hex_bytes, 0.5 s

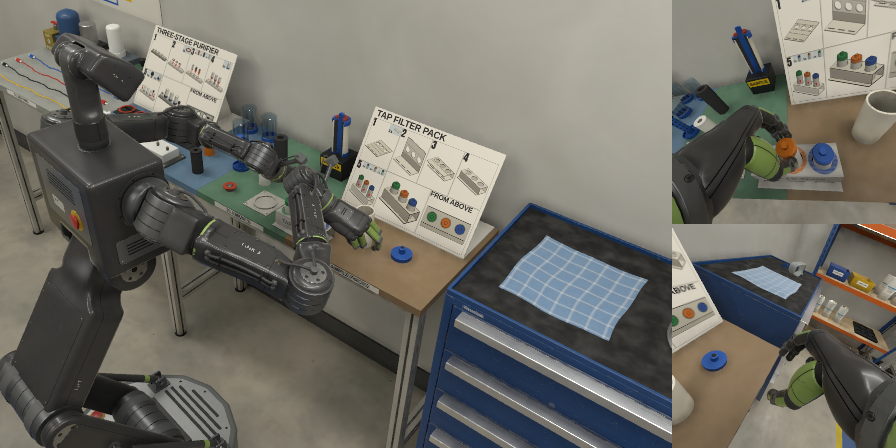R 103 947 1201, 28 93 23, 84 -13 -52, 56, tips 15 11 125, 24 82 125, 7 82 125, -10 40 66, -22 39 59. L -45 999 1433, 34 93 -11, -32 0 -95, 27, tips 15 -24 124, 24 -66 125, 6 -67 126, -10 -43 56, -22 -42 51. Base. Camera 1945, 2 60 80, 100 -4 0

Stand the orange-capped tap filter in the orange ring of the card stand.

8008008008008008006AA8008008008008008008008008008008008008008008007B181C8E1862800825DEE800800800800800800800800800800800800800800800800800800
